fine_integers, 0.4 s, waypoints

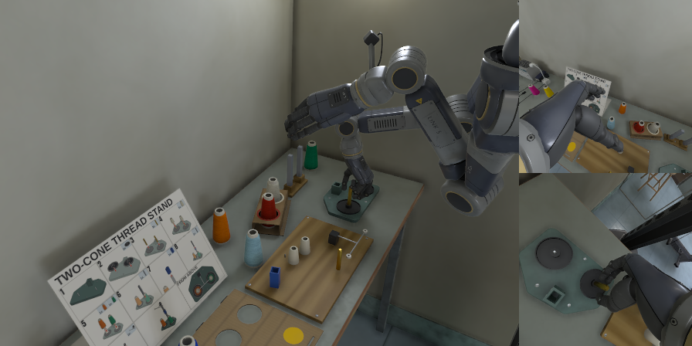R 471 -215 71, 37 4 -93, -92 -9 -38, 26, tips 15 26 124, 24 66 126, 6 67 125, -10 40 66, -21 39 59. L 452 119 452, 44 -41 -80, -73 -69 -4, 96, tips 15 12 123, 21 -106 124, 4 -106 125, -13 -107 122, -28 -104 102. Base. Camera 78 919 865, 47 -71 -53, -84 -54 -2
47122,-21496,7130,-20929,19073,-3690,2554,1459,2631,12418,2420,6648,12566,599,6722,12543,-959,4041,6602,-2099,3926,5935,45198,11897,45233,25551,-11238,8799,9600,1502,1198,12309,2111,-10565,12424,399,-10619,12530,-1256,-10691,12154,-2816,-10436,10223,0,0,0

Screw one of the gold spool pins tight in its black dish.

47122,-21459,7146,-20910,19091,-3691,894,1467,3363,12421,2363,5558,12577,598,5811,12548,-960,4033,6519,-2163,3924,5953,45199,11896,45231,25552,-11238,8798,9600,1501,1195,12310,2112,-10562,12425,399,-10616,12531,-1257,-10691,12154,-2816,-10435,10223,-3,11,-3
